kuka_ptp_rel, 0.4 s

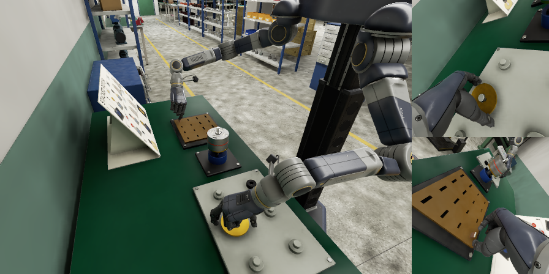R joints 56 68 -88 56 110 -70 -104, 550 -310 43, 24 0 -97, -1 100 0, 14, tips 15 26 124, 15 67 125, 7 43 74, -10 40 66, -22 40 59. L joints 65 48 -75 76 62 -58 -28, 548 310 21, -1 0 -100, -88 48 1, 92, tips 15 6 125, 24 -100 126, 6 -100 125, -10 -40 66, -21 -39 60. Torso joints 605. Base. Camera 745 612 564, -28 -77 -58, -94 35 -1

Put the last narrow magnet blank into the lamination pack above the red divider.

R: PTP_REL {A1 0.00, A2 -0.04, A3 -0.03, A4 0.28, A5 -0.11, A6 0.14, A7 0.26}
